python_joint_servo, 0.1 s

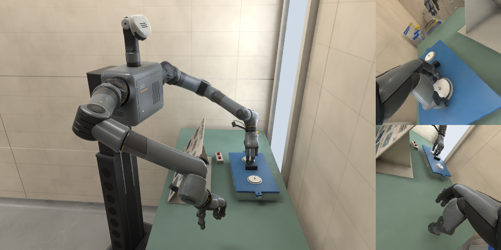R joints 60 82 -81 91 133 -45 -70, 546 -345 139, 0 1 -100, 39 92 1, 58, tips 16 9 123, 27 83 125, 6 84 124, -13 40 66. L joints 32 58 -46 92 90 -50 -47, 568 225 77, 3 0 -100, -36 93 -1, 50, tips 16 -10 123, 26 -77 125, 6 -77 125, -13 -41 63. Torso joints 799. Base. Camera 759 -1022 810, -36 84 -40, 92 39 -1
right.servo_j([1.044, 1.437, -1.410, 1.586, 2.318, -0.779, -1.218])
right.gripper.move(0.058)
right.move_thumb(0.016, 0.009, 0.123)
right.move_index(0.027, 0.083, 0.125)
right.move_middle(0.006, 0.084, 0.124)
right.move_ring(-0.013, 0.040, 0.066)
left.servo_j([0.559, 1.011, -0.803, 1.611, 1.575, -0.880, -0.825])
left.gripper.move(0.050)
left.move_thumb(0.016, -0.010, 0.123)
left.move_index(0.026, -0.077, 0.125)
left.move_middle(0.006, -0.077, 0.125)
left.move_ring(-0.013, -0.041, 0.063)
torso.move(0.799)
base.move(0.000, 0.000, 0.000)

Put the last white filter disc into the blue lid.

right.servo_j([1.044, 1.437, -1.409, 1.585, 2.318, -0.779, -1.218])
right.move_index(0.027, 0.084, 0.125)
right.move_middle(0.006, 0.083, 0.124)
left.servo_j([0.560, 1.008, -0.805, 1.608, 1.573, -0.881, -0.825])
left.gripper.move(0.055)
left.move_thumb(0.016, -0.008, 0.123)
left.move_index(0.026, -0.080, 0.124)
left.move_middle(0.006, -0.080, 0.125)
